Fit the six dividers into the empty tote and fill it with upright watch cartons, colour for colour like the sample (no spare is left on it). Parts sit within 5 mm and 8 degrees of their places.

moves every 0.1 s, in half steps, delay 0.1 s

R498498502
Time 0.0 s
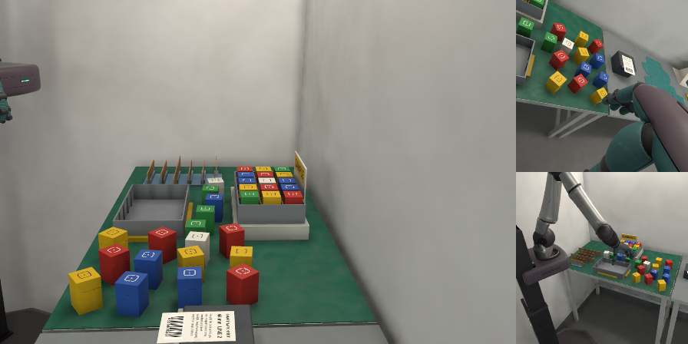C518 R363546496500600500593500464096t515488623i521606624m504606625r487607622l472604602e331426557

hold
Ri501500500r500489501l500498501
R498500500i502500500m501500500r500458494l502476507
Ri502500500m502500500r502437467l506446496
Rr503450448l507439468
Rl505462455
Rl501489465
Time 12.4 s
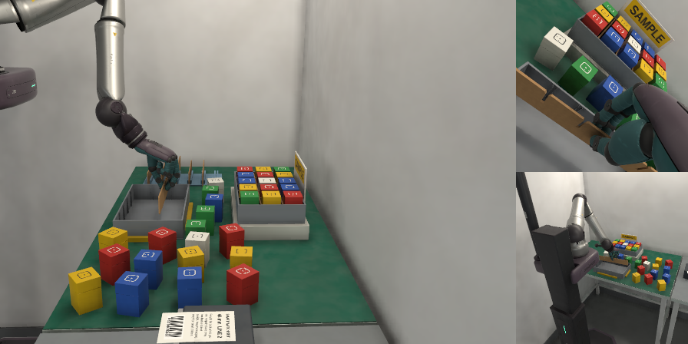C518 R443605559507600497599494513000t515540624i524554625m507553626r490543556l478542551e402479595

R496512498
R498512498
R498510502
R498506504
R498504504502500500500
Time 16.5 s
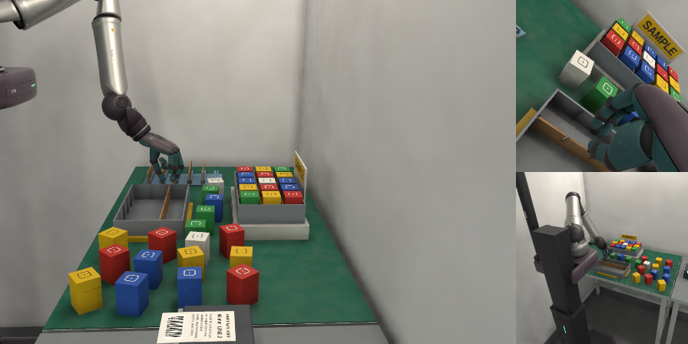C518 R442603577506600499599495512013t516533624i524561626m506561626r490541565l479539559e394475604

R491498646
R491498646502502504500
R491498646
R491498644500502502500
R491498644500502502500
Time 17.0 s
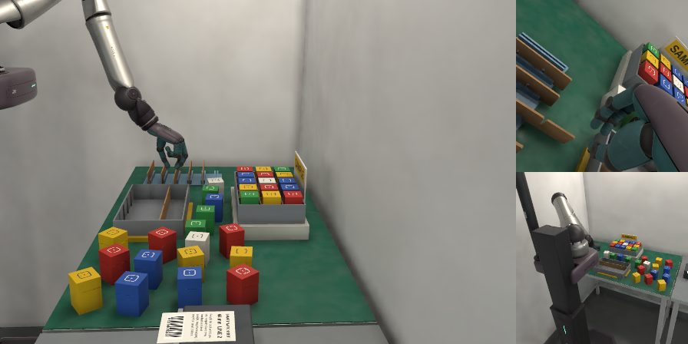C518 R441603607503600500599497510013t516533624i524561626m506561626r490540566l479539559e377474619

R489504644500504502500
R489512636500504504500
R490528610
R494538576
R496534540
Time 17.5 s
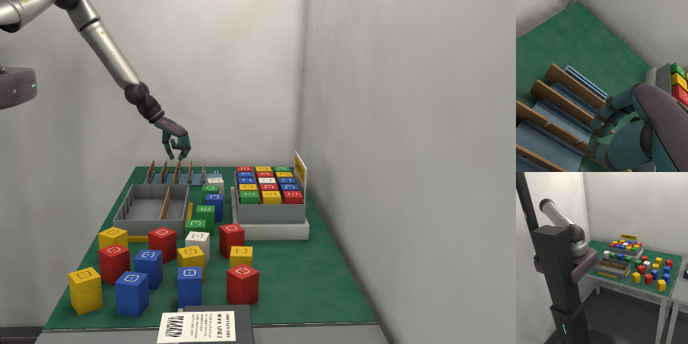C518 R439605636500600499600500508013t516533624i524561626m506561626r490540566l479539559e361482630

R497518516502500500500
hold
hold
hold
R498516500
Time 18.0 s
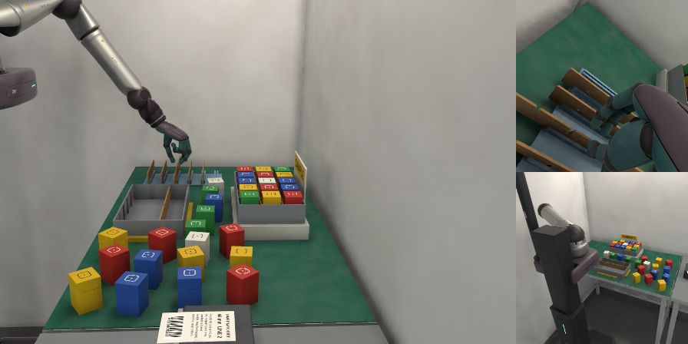C518 R439610641500600500600500507013t516533624i524561626m506561626r490540566l479539559e359487632

R500532500
R500544498
R500544498
R498532498
hold
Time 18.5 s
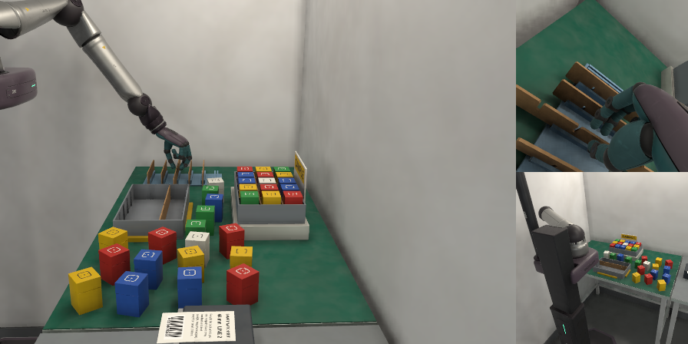C518 R439616641500600500600500507013t516533624i524561626m506561626r490540566l479539559e360493633

hold
Rt499505500i500494500m500494500
hold
Ri499493499m500494499
Rt500504500i499494499m500494499
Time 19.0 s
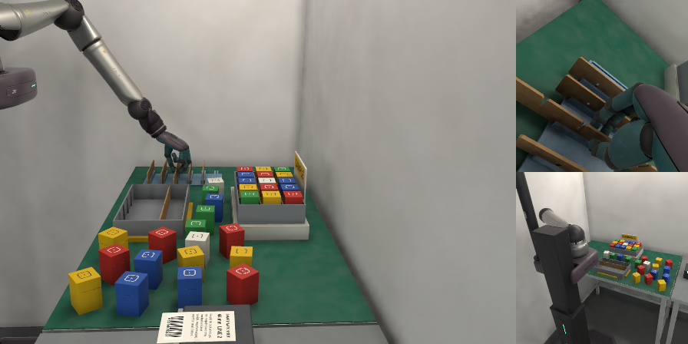C518 R439618641500600500600500507005t515536624i524557626m506556626r490540566l479539559e360495633

R498494498t500504500
R498474498t501502499i500499499m500500499
R498450496t501507497i499498498m500499498r500501498l500500499
R497420486t501510496i499496498m500497498r500500497l501500497
R496408468
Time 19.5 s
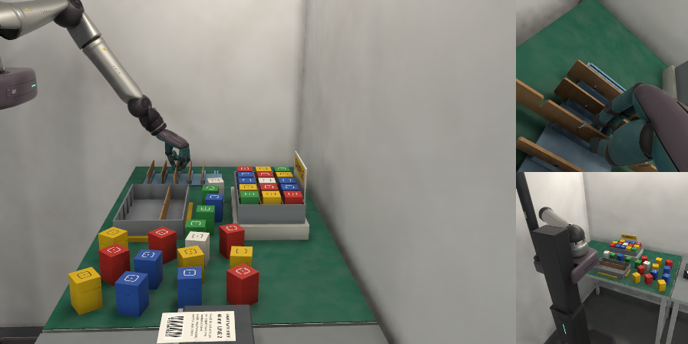C518 R439615641500600500600500507000t515538624i524553625m506554625r490540566l479539559e359492633

R491422433500500498500r500500497l501501497
R487450403498500498500m499496498r500500497
R484478381l500500498
R482492373498500498500r500500497l500500498e542468470
R483496369498500496500e546478470
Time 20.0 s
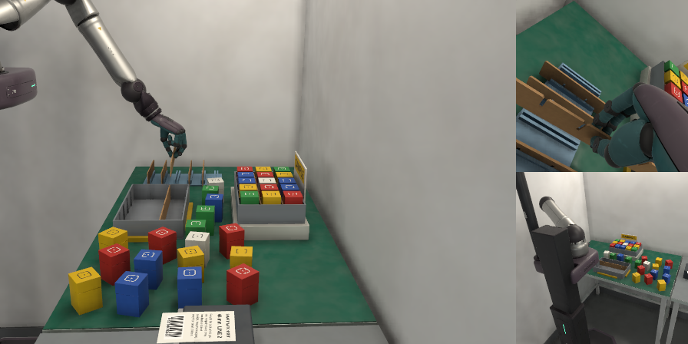C518 R437602628501600499600499507000t515539624i524553625m506554625r491540561l479540555e363476627

R481498369m500496498r500501497l500501498e550486470
R481498369498500496500e556490467
R483500369e560496465
R483500369498500498500r499501499l500501499e564502461
R483498369498500498500
